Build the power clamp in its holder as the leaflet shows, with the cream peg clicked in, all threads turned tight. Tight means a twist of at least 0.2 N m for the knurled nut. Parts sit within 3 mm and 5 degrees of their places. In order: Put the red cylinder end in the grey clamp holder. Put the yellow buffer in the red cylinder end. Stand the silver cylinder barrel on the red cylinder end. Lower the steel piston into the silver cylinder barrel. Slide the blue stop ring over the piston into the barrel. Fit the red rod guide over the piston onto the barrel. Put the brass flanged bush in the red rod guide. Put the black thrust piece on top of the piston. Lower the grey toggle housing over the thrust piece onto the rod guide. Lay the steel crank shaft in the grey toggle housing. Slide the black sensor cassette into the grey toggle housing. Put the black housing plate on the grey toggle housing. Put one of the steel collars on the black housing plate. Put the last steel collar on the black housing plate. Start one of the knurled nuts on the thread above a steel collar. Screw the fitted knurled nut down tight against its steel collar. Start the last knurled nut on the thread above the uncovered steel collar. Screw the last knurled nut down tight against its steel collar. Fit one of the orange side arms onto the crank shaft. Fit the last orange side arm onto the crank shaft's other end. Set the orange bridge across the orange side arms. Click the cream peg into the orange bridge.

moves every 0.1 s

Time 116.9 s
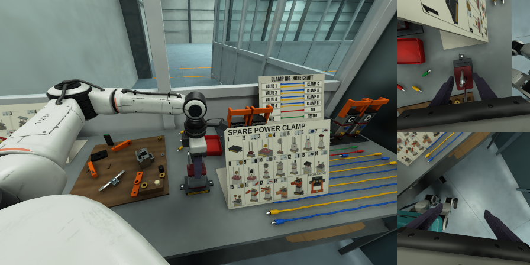C536 R588556222500600500580500440128e611521158 L496607341500600500514500401061e421536335 E536536

L487481498
L472481496499500500476
L459490494
L450505493
L446514492
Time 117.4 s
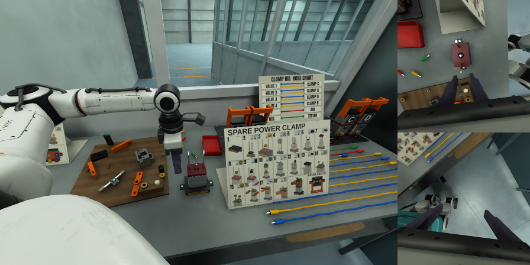C536 R588556222500600500580500440128e611521158 L476603338501600500514500401037e404536327 E536536

L446517492
L447518492
L448518493
L454518494
L463519495
